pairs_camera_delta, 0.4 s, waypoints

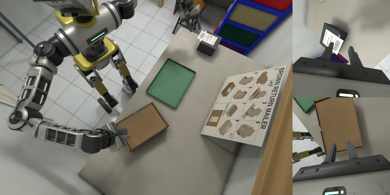R -98 168 692, 41 7 91, 52 80 -29, 32. L 308 -433 923, 51 61 61, -75 -3 66, 46. Base. Camera 1702, 1 -35 -94

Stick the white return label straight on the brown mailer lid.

R: position x=-9 y=+25 z=-11 rotation rx=+3.9 ry=+7.1 rz=-2.6 | L: position x=+14 y=-29 z=+12 rotation rx=+3.4 ry=+10.7 rz=+2.1 | base forward=+0 left=+0 turn_left=+0.0
